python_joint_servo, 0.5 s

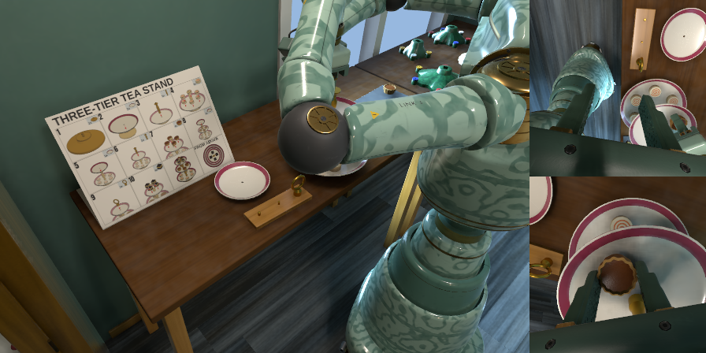R joints 93 11 -99 87 117 -97 96, 459 -3 179, 0 -1 -100, 17 -99 1, 41. L joints 94 53 -65 125 160 -143 -172, 360 226 359, 0 0 -100, 84 -55 -1, 52. Torso joints 375. Base. Camera 119 848 752, 37 -64 -67, -87 -50 0
right.servo_j([1.616, 0.187, -1.722, 1.516, 2.049, -1.698, 1.684])
right.gripper.move(0.041)
left.servo_j([1.636, 0.926, -1.126, 2.188, 2.795, -2.496, -3.006])
left.gripper.move(0.052)
torso.move(0.375)
base.move(0.000, 0.000, 0.000)

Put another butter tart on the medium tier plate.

right.servo_j([1.625, 0.190, -1.721, 1.522, 2.061, -1.703, 1.687])
right.gripper.move(0.056)
